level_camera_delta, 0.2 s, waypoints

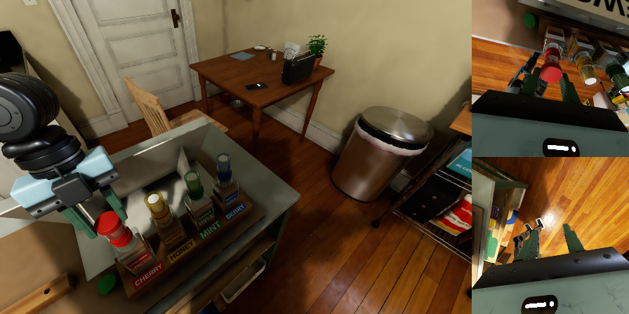R 438 253 203, 0 100 0, 99 0 -16, 49. L -225 323 165, 18 96 -21, 77 0 64, 40. Base. Head -1 45. Camera 574, 0 71 71, 100 0 0

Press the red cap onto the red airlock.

R499499501 L500501500500500500512 B500500500
